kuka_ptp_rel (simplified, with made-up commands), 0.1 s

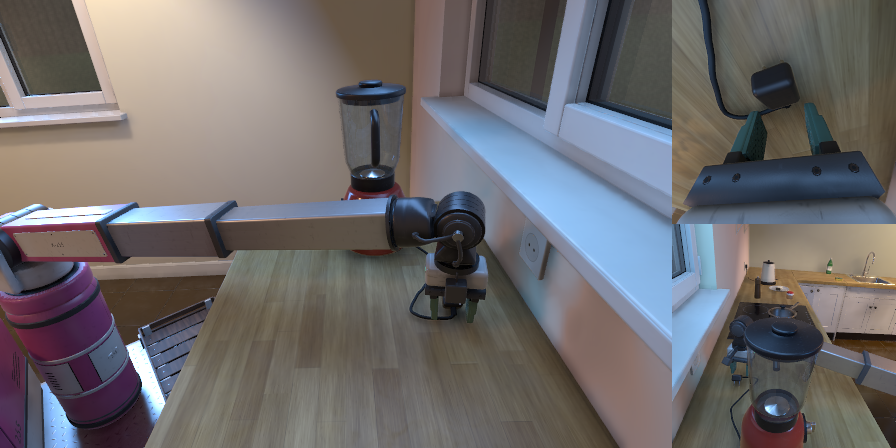R joints 55 99 260 308 4 -98 85, 571 -898 32, 6 3 -100, 65 -76 1, 48. Camera 120 -1216 490, 50 73 -46, 81 -59 -6

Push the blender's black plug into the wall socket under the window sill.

PTP_REL {A1 1.01, A2 -0.29, A3 0.2, A4 0.1, A5 6.08, A6 -0.28, A7 -0.07}
